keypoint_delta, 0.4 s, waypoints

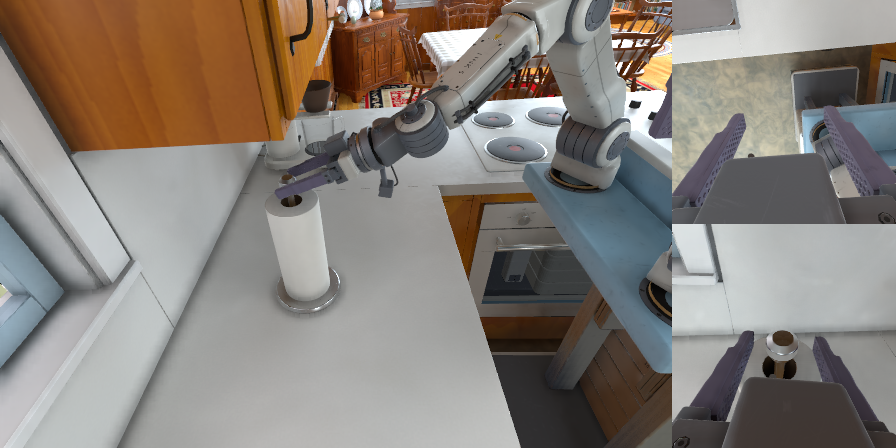R -110 322 543, -90 40 18, 20 0 98, 60. L 252 132 227, 0 100 0, 5 0 100, 80. Camera 599, -5 61 79, 100 8 0

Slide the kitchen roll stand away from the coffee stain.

R578472484499500500499501500 L500500500
